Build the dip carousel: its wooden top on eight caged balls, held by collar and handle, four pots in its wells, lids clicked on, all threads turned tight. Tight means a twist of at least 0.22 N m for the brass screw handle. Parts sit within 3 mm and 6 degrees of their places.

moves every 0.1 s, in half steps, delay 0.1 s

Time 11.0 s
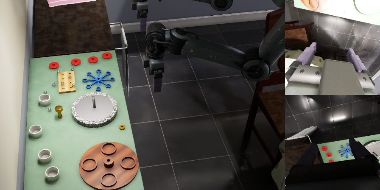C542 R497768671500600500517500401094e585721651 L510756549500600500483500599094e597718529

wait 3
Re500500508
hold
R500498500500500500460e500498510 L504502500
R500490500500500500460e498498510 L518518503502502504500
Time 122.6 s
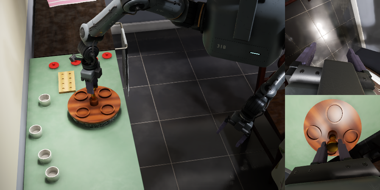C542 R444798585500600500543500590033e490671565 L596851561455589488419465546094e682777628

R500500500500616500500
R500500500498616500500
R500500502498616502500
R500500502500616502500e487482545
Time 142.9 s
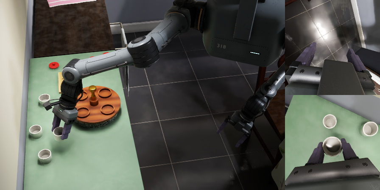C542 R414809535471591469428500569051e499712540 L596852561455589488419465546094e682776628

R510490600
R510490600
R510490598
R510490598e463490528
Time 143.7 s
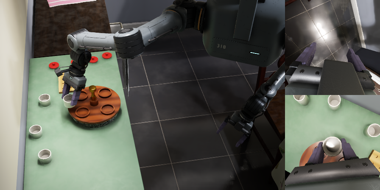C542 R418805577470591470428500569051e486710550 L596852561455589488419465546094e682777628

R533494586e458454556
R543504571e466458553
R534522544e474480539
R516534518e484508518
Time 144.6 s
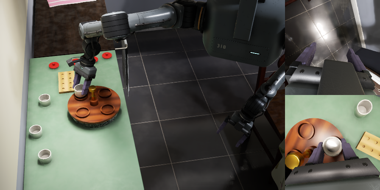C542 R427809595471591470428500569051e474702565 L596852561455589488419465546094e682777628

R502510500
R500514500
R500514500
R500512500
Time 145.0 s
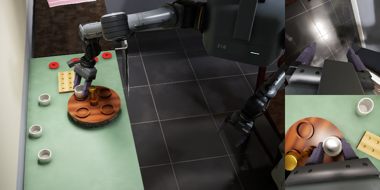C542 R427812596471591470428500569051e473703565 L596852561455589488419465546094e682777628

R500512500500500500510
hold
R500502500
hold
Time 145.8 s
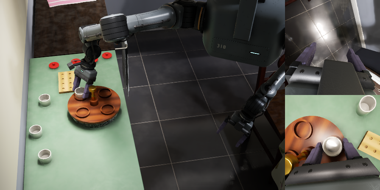C542 R427814595471591470428500569061e473704565 L596852561455589488419465546094e682777628

R498458498
R487438491
R474434477
R463466450502500498500
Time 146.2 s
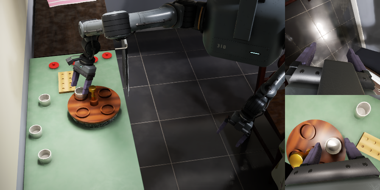C542 R425803594471591470428500569068e477697563 L596852561455589488419465546094e682776628

R458502423
R462520407502500498500
R466522406502500498500
R470520404502500498500
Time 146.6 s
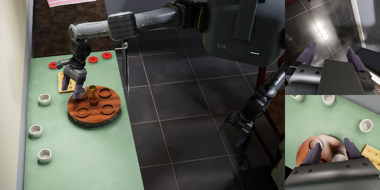C542 R417803577472592471428500569068e482699555 L596852561455589488419465546094e682777628

R472520405502500498500e520508478
R472522403502500498500
R472520403502500498500
R472520405
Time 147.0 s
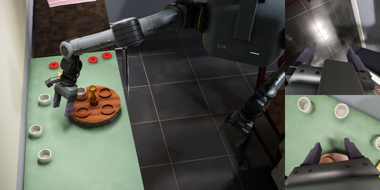C542 R411807558474593473428500569068e485702552 L596852561455589488419465546094e682777628

R474520405502500498500
R472520405
R472520405502500500500
R474520407
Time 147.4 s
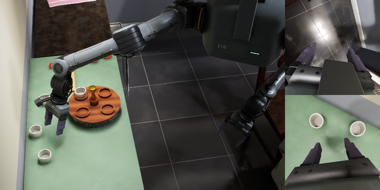C542 R405812536476593474428500569068e485708550 L596852561455589488419465546094e682777628

R475518413500500498500
R477514431
R483510452
R493506475
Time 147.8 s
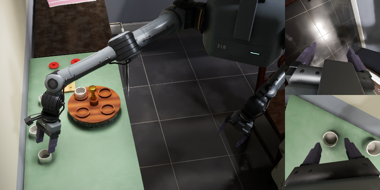C542 R399816516477594475428500569068e480720555 L595852561455589488419465546094e682777628

hold
hold
hold
R498510500e502518502
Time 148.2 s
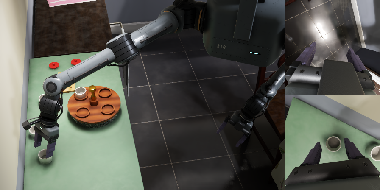C542 R399817514476594475428500569068e479720556 L596852561455589488419465546094e682777628

R500522502e500528502
R502536504e497538506
R500540502e495538512
R500534502
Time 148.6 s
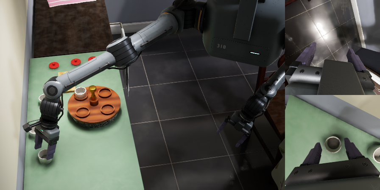C542 R398823514476594475428500569068e479728557 L596852561455589488419465546094e682777628

R500522500
R498512500
hold
hold
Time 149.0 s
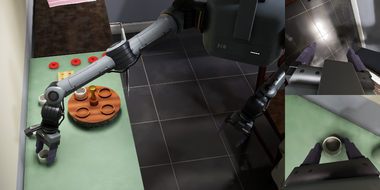C542 R398827514476594475428500569068e478731558 L596852561455589488419465546094e682776628

R500498500500500500476
hold
hold
hold
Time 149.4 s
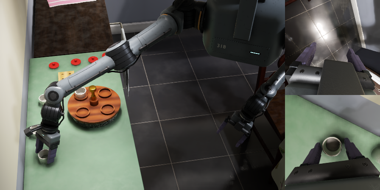C542 R398827514476594475428500569066e478731558 L596852561455589488419465546094e682776628

hold
hold
R502498502
R507484507
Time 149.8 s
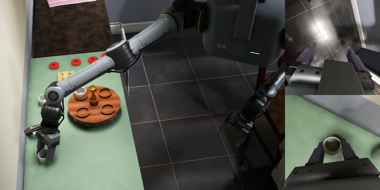C542 R398827514476594475428500569051e478731558 L596852561455589488419465546094e682776628

R517468514
R537462532e548452443
R557464552e567454435
R567468565
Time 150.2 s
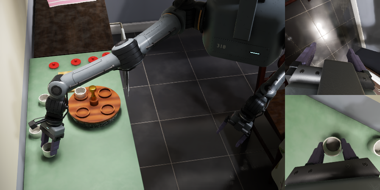C542 R404820520476594475428500569051e485723550 L595852561455589488419465546094e682776628

R573474572
R575478574
R577480572
R577480572
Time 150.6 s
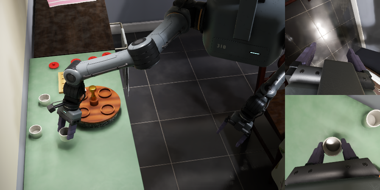C542 R420814536476594475428500569051e499714540 L596852561455589488419465546094e682777628

R577482572
R577480572e529476489
R577480572e527476491
R577480572e514476497
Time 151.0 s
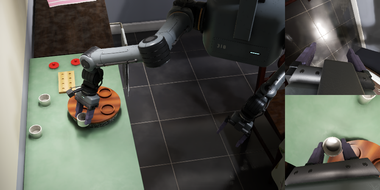C542 R437809552476594475428500569051e509709536 L596852561455589488419465546094e682777628

R577482574e506466503
R575486572e497472506
R571494568e489484507
R549512547
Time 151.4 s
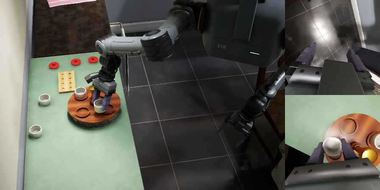C542 R454805568476594475428500569051e511703536 L596852561455589488419465546094e682777628

R526530525
R511526509
hold
hold
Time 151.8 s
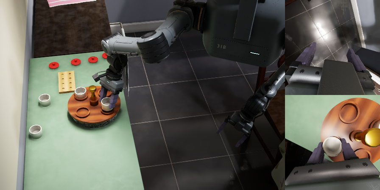C542 R459809573476594475428500569051e508705537 L596852561455589488419465546094e682777628

hold
R498506500
R498510500
R500512500
R500512500
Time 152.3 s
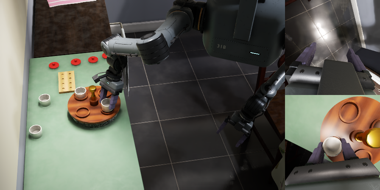C542 R459811573477594475428500569051e507706537 L596852561455589488419465546094e682777628

R500514500
R500514500500500500510
R500508500
hold
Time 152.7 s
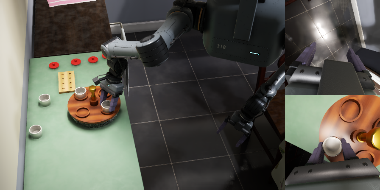C542 R459814573477594475428500569051e507709537 L596852561455589488419465546094e682777628

hold
R500496500500500500507
R500480500
R498462498500502500500
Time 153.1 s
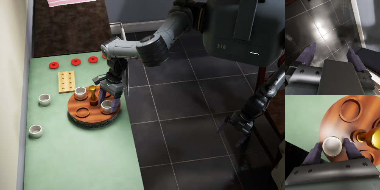C542 R459813573477594475428500569068e507709537 L596852561455589488419465546094e682777628

R489442487500510502500
R475436473500518502500
R450464459498528502500
R429498450498534504500
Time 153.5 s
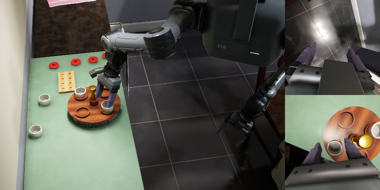C542 R455801569473594477435500576068e513701535 L596852561455589488419465546094e682777628

R416516455497538506500e513520491
R411520464497540506500
R408520474497542508500
R410520480497542508500
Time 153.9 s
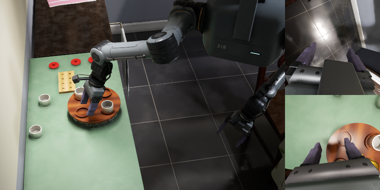C542 R433805559463592486464500593068e515705534 L595852561455589488419465546094e682777628

R411522483497542508500
R409522482499544508500
R409520484501544506500
R407520484499542506500
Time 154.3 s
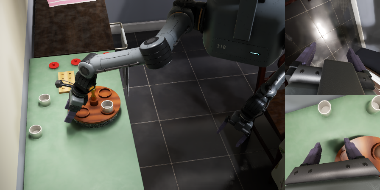C542 R416809555456590497493500600068e510710535 L596852561455589488419465546094e682777628

R405522484499540508500
R405522484501538508500
R409522484501536506500
R413522485502530504500
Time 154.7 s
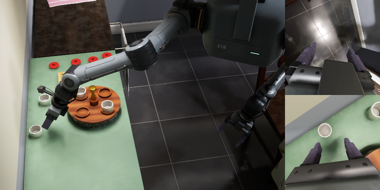C542 R395813551453588511523500597068e497717541 L596852561455589488419465546094e682777628

R431516491502520504500
R452510495500510502500
R476508495500504502500
hold
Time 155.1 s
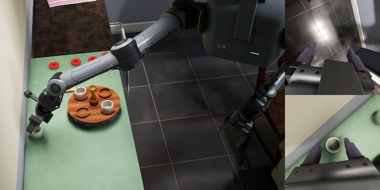C542 R382816549454587518536500593068e484724552 L596852561455589488419465546094e682777629

hold
R500500500
R498500502
R500510502
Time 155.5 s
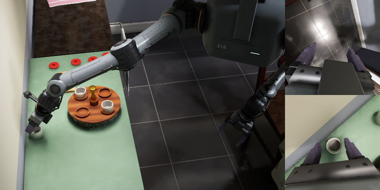C542 R382816549453586518536500593068e483724552 L596852561455589488419465546094e682777628

R502522502
R502534502
R500540502
R500532502
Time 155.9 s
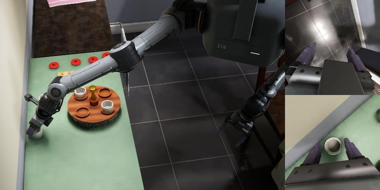C542 R382822549453586518536500593068e482728553 L596852561455589488419465546094e682777628

R500522500
R500512500
R500504500
hold
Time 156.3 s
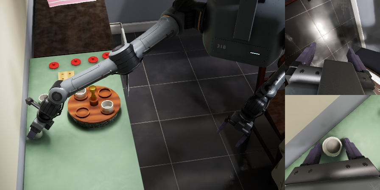C542 R382826550453586518536500593068e481732555 L596852561455589488419465546094e682777628

R500500500500500500477
hold
R500500500
hold
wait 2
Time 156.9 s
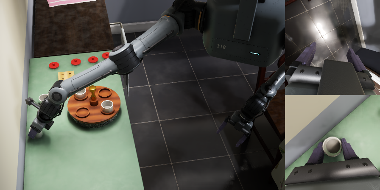C542 R382826549453586518536500593052e481732555 L596852561455589488419465546094e682777628

R502498500
R508486503500500500493
R519472506500500500504
R542466517
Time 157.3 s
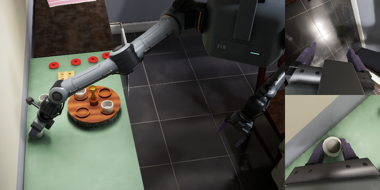C542 R383824550453586518536500593051e484728552 L596852561455589488419465546094e682777628

R566462525e558444444
R581462533
R585464535
R585466535
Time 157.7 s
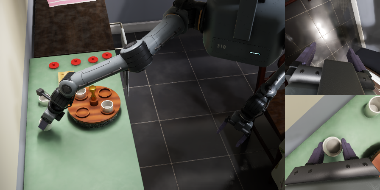C542 R396817555453586518536501593051e495719543 L596852561455589488419465546094e682777628

R585466535
R585466535
R585468535
R585474533
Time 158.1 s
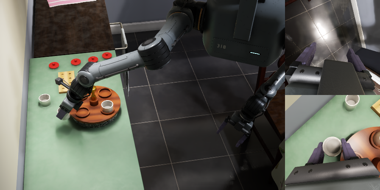C542 R417808564453586518536500593051e514708534 L596852561455589488419465546094e682777628

R577484530
R550508521
R523526510
R508520505
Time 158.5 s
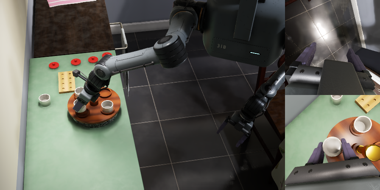C542 R430806569453586518536500593051e522707532 L596852561455589488419465546094e682777628

hold
hold
hold
R498506500
R498512500
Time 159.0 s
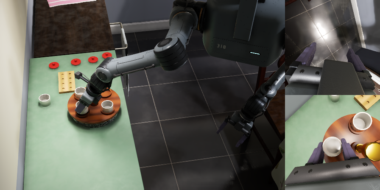C542 R431809570453586518536500593051e522708531 L596852561455589488419465546094e682777628

R500514500
R500514500
R500514500
R500512500500500500510
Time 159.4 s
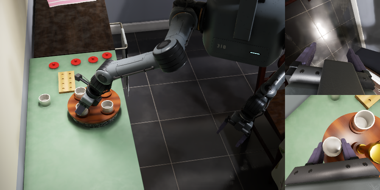C542 R431812570453586518536500593051e522711531 L596852561455589488419465546094e682777628

hold
hold
hold
hold
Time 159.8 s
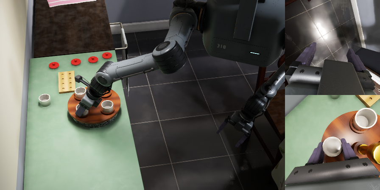C542 R431813570453586518536500593051e521712531 L596852561455589488419465546094e682777628

hold
R500498500500500500507
R500480500
R500458500
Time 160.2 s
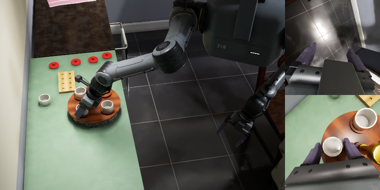C542 R431813570453586518536500593068e522710531 L596852561455589488419465546094e682777628

R500432500498502496500e501440508
R493418505497504492500
R463438522495504487500
R437472540494506485500
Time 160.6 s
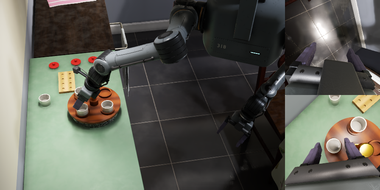C542 R430798570457588518538500593068e518698535 L596852561455589488419465546094e682776628

R422506550494506485500
R420532550494506485500
R423542548492506485500
R423544548492506485500
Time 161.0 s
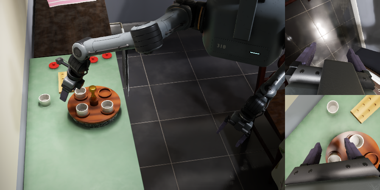C542 R413801581469594515542499591068e492700547 L596851561455588488419465546094e682776628

R423544548494506485500
R423544548493506487500
R425544546491506489500
R429542543493504491500
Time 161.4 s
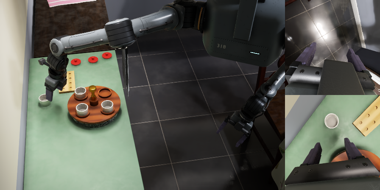C542 R397809590479597512546499589068e475706561 L595851561455588488419465546094e682776628

R442532534495502493500
R459520522496502498500
R479510510498502500500
hold
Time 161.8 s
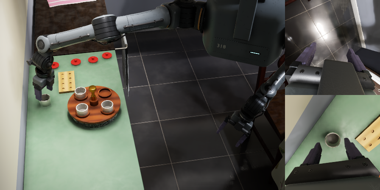C542 R384816598485598509548500588068e463715581 L595852561455589488419465546094e682776628

hold
hold
R500510502
R502522502
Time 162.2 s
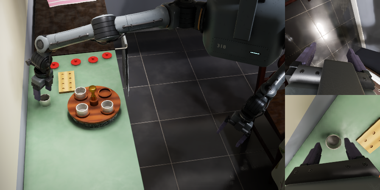C542 R384817598485598508548500588068e463716582 L596852561455589488419465546094e682776628

R502534502
R502540500
R502534500
R500522500
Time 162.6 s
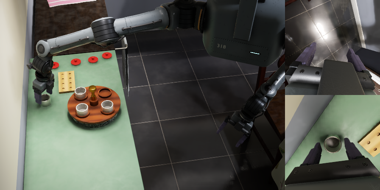C542 R384824599485598508548500588068e462721584 L596852561455589488419465546094e682776628

R500512500
hold
R500500500
R500500500500500500477
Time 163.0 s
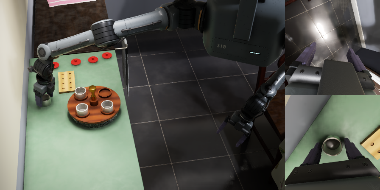C542 R384827599485598508548500588068e462723584 L596852561455589488419465546094e682776628

hold
R500500500
hold
hold
hold
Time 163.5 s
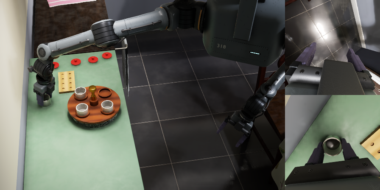C542 R384827599485598508548500588051e462723584 L596852561455589488419465546094e682776628

R500496500
R500480500500500500493
R500458500500500500504
R502432500
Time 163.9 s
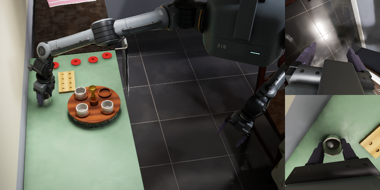C542 R384822599484598508548500588051e462719583 L596852561455589488419465546094e682776628

R512418501
R542424506
R571440510
R589458513
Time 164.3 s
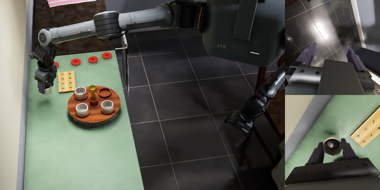C542 R390807600484598508548501588051e466708576 L595852561455589488419465546094e682776628

R597474516
R599482516
R601486515
R601488515e545474458
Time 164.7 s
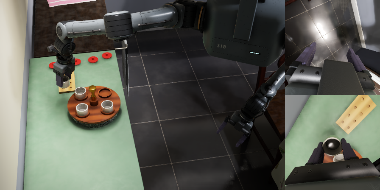C542 R414801604484598508548501588051e479698559 L596852561455589488419465546094e682776628

R601488515
R601488515
R602488509
R601488495
